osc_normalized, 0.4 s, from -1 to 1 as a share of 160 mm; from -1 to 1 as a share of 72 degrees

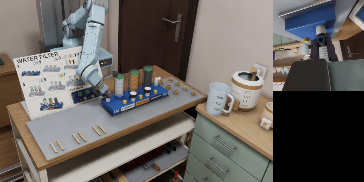R 575 -53 893, -1 58 -82, -100 0 1, 18. Base. Camera 1548 -616 1584, -69 52 -51, 58 81 5

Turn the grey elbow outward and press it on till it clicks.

[0.001, 0.003, -0.025, -0.005, -0.006, 0.010, 1.00, 0.000, 0.000, 0.000]
